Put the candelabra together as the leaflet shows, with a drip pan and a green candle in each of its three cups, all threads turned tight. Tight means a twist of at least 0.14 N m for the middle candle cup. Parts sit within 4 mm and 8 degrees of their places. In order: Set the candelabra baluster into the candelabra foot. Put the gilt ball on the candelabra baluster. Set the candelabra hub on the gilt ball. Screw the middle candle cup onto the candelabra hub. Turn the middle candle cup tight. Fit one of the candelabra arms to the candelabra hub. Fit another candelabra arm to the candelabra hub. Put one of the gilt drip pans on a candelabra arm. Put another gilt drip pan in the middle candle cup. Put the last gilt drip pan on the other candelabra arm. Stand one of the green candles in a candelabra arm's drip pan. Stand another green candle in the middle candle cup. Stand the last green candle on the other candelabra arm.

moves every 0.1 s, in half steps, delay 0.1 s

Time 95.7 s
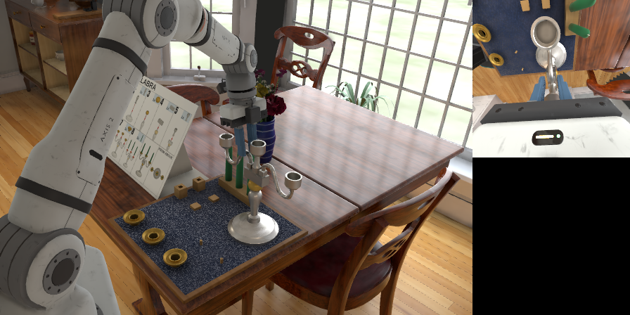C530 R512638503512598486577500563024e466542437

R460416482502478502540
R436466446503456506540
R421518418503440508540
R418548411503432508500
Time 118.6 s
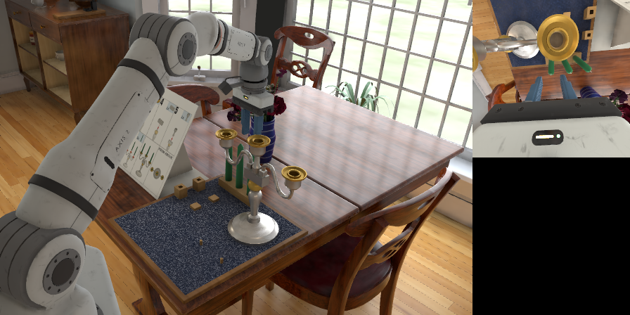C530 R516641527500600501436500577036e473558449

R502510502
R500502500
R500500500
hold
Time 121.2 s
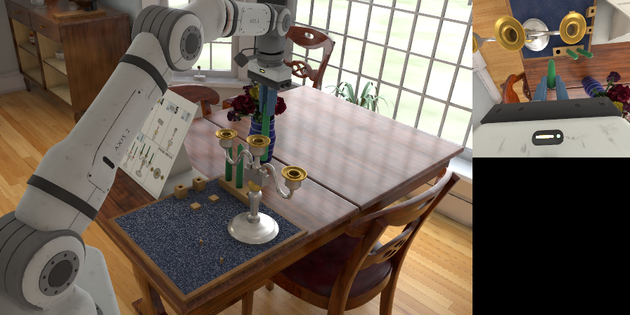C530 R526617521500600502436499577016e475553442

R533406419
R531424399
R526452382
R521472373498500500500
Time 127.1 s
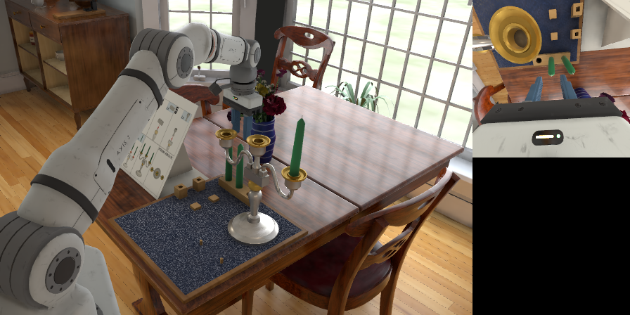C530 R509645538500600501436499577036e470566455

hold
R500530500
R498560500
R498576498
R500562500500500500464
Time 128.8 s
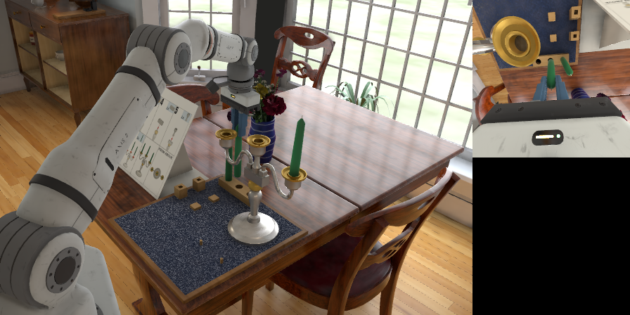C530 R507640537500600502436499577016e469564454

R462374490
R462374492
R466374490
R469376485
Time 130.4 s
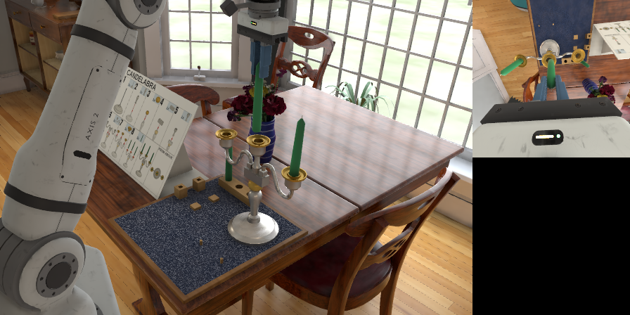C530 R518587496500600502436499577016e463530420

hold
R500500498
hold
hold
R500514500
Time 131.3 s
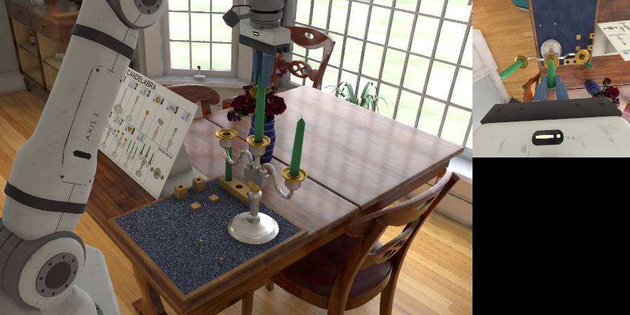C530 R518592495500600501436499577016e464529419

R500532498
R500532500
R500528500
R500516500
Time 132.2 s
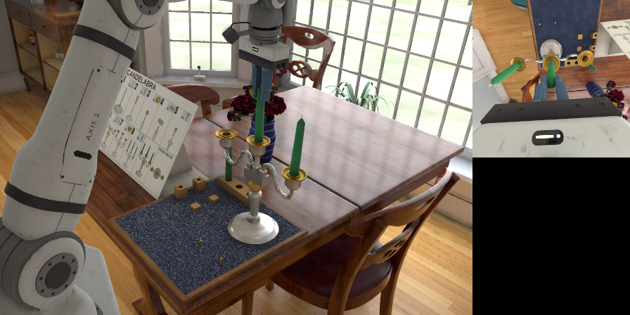C530 R519599495500600501436499577016e464530419

hold
R498494500
R498472500
R497448507500500500506
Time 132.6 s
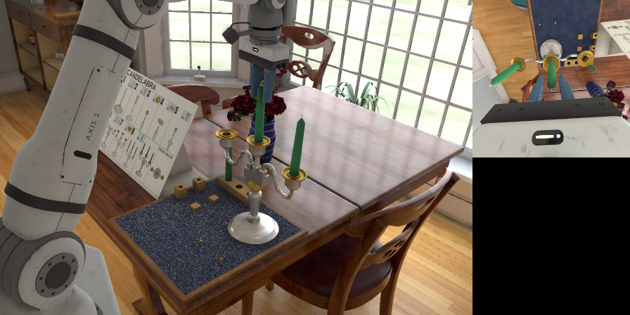C530 R519599495500600501436499577030e464530419

R488448537
R476468573
R467506603
R465540614
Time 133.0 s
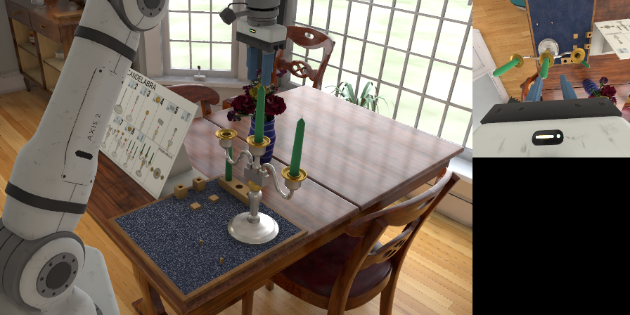C530 R516590501500600501436499577036e464532424

R466570607
R468590597
R472604584
R476610575
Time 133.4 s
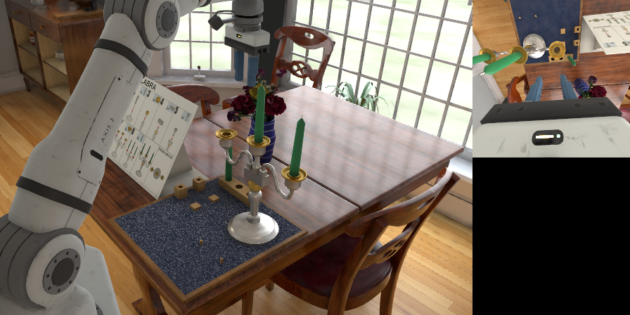C530 R509602522500600501436500577036e466545440

R479616568
R479618565
R480616562
R481610558
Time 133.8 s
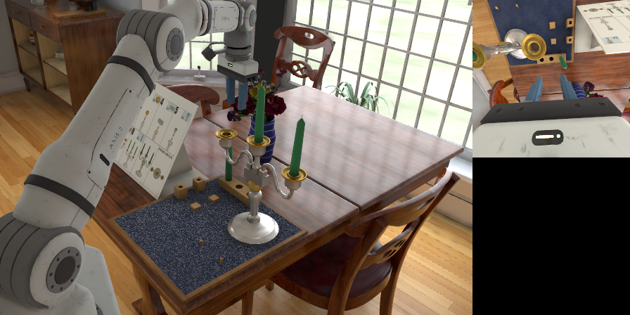C530 R505625537500600501436499577036e467558452

R485588545
R489560530
R495530517
R497516509
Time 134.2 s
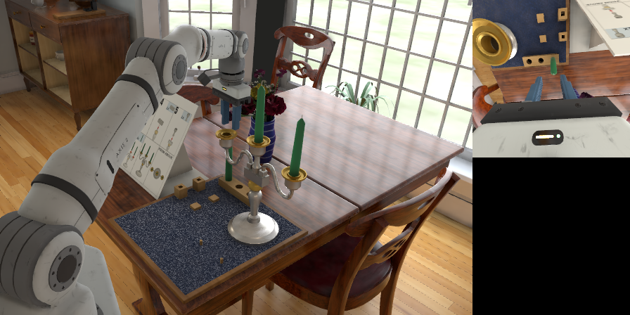C530 R501643546500600501436499577036e467573461

hold
hold
hold
hold
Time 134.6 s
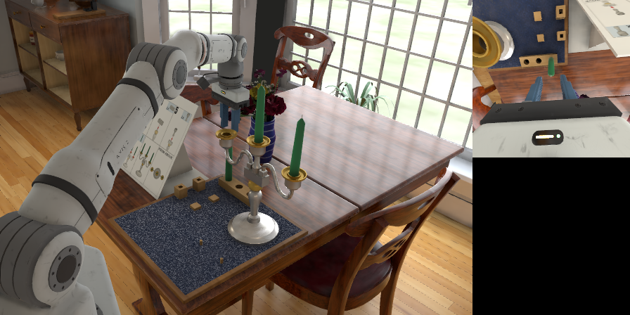C530 R501645547500600501436499577036e467574461

R500530500
R500560500
R500576500
R500560500500500500464
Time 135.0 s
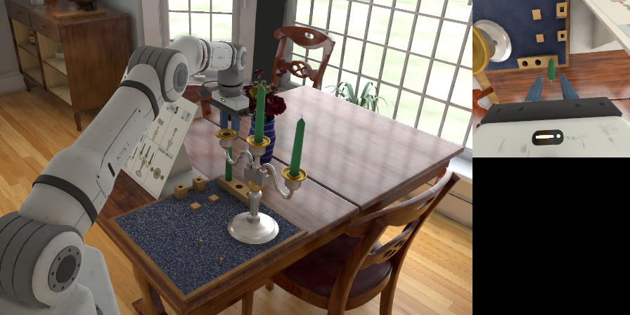C530 R501652547500600501436499577036e467575462

R500536498
hold
hold
hold
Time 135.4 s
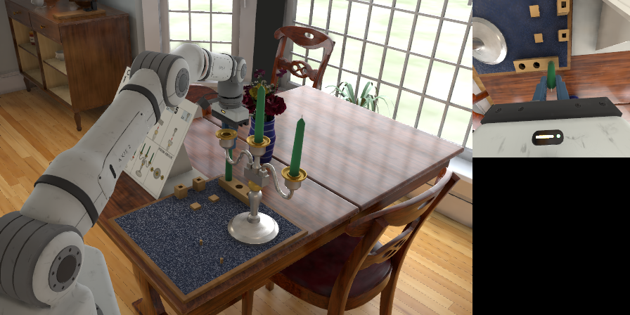C530 R501659547500600501436499577017e467578463

hold
R500494500
R500470500
R498438500
R491400495
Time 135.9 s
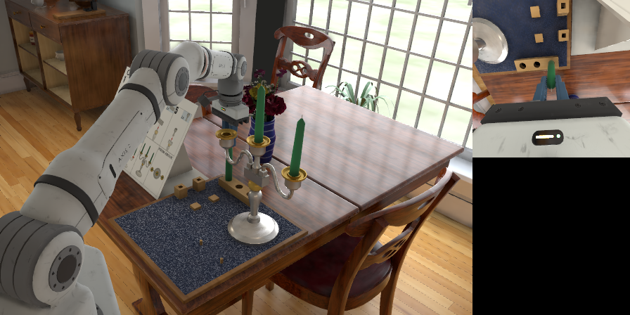C530 R501655547500600501436499577016e467578463

R484378489
R477364486
R475362484
R473364482
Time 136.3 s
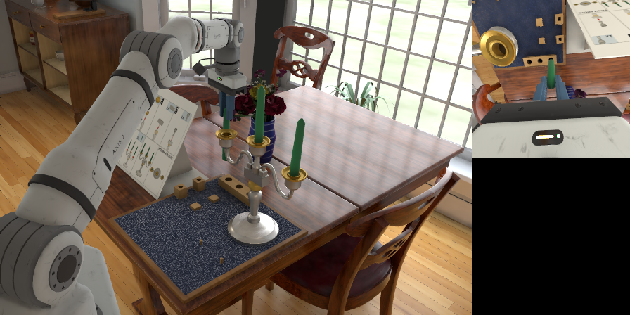C530 R498631545500600502436499577016e465568459

R474364476
R479368463
R489376449
R509410419
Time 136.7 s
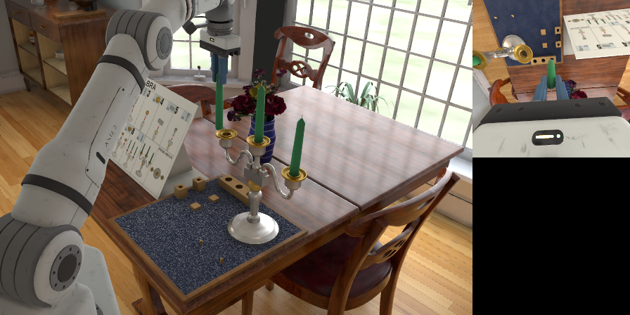C530 R493604539500600501436499577016e461557453

R524444401
R527476406
R521490433
R512500465
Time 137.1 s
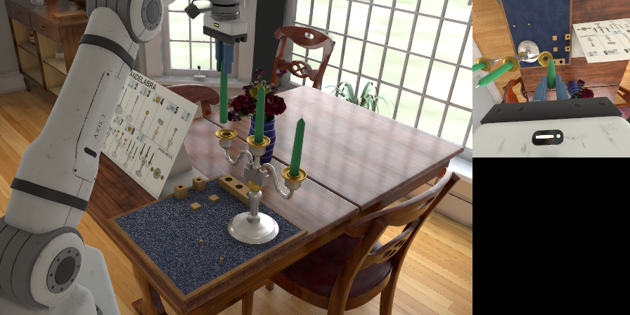C530 R497594522500600502436499577016e460540438

R509500482
hold
hold
hold
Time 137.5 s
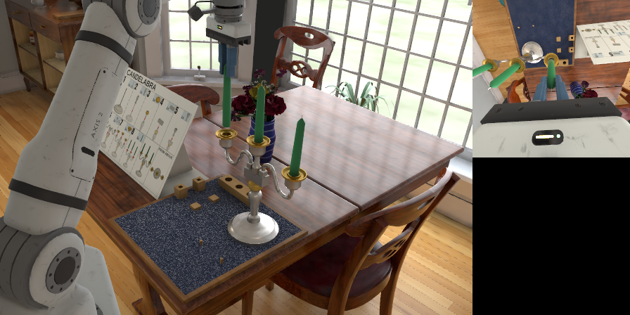C530 R499594518500600501436499577016e459537434

R497516505495500497500
R493530507493500495500
R493534507
R498528502
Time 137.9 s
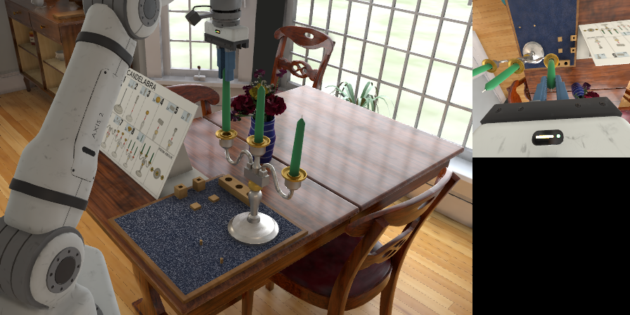C530 R498598519502600498436503577016e459538435

R502528498
R502532498
R500534498
R500528498
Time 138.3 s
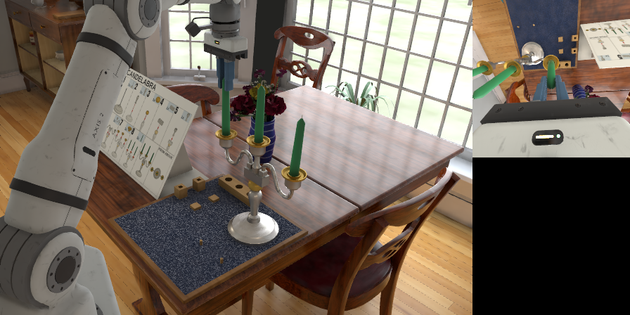C530 R498604519502600498436503577016e459539436

R500516498
R500506500
hold
hold
R500500500500500500514
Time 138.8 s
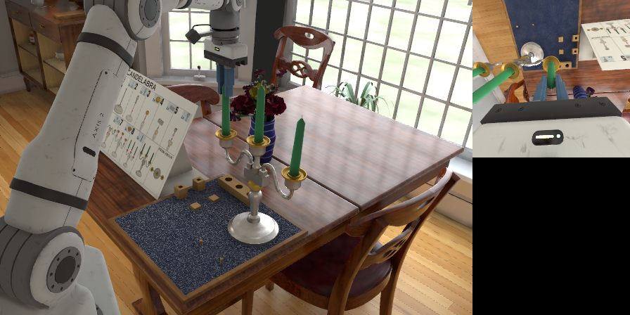C530 R498607519502600498436503577016e459539436

hold
hold
hold
hold
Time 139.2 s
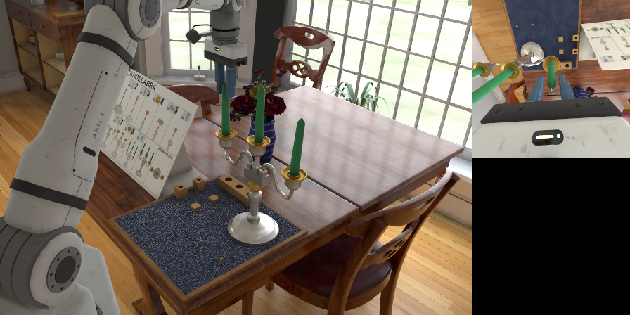C530 R498607519502600498436503577030e459539436

hold
R500488500
R498466500
R496438499500500500530
R491412497
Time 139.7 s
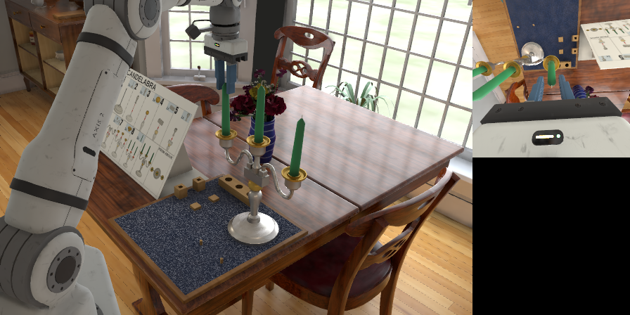C530 R498603519502600498436503577030e459539436

R482400487
R467400475502500502500
R448420458
R434450444505500503500
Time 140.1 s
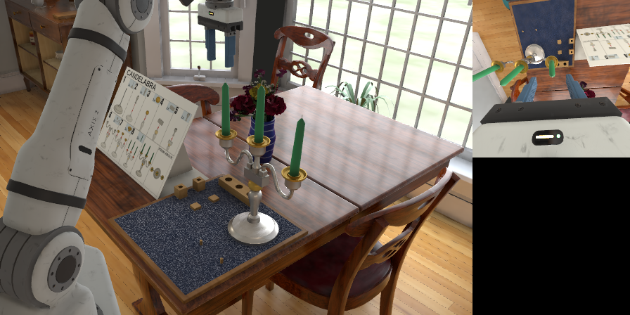C530 R493584516502600499436502577060e457535433

R434478444
R450492456
R469498475
R484502489
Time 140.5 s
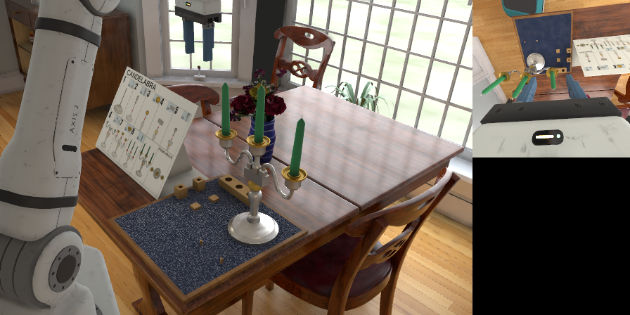C530 R481580506501600501436500577060e448525418

R493500495500500502500
hold
hold
hold
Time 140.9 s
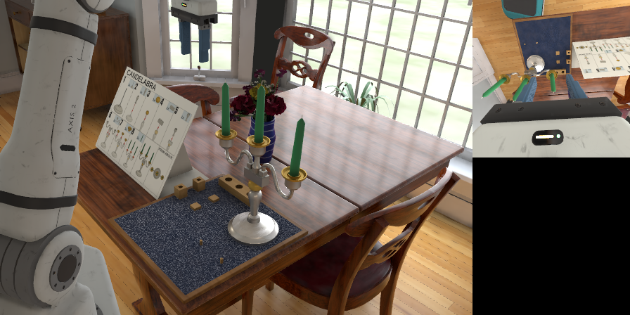C530 R480580505500600501436499577060e448525418

hold
hold
hold
hold
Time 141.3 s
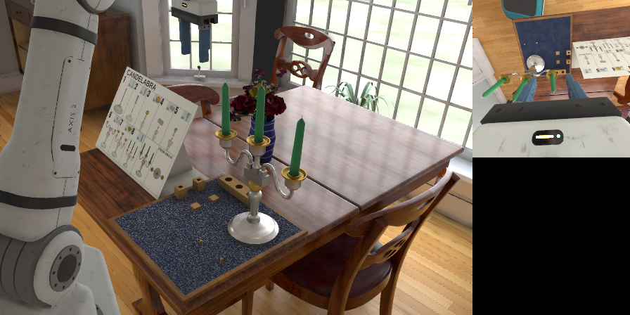C530 R480580505500600501436499577060e448525418

hold
hold
hold
hold
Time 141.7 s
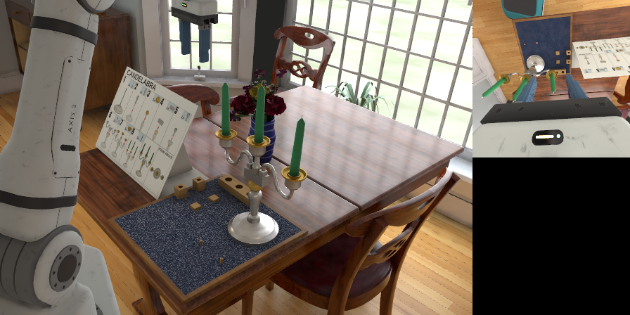C530 R480580505500600501436499577060e448525418

done
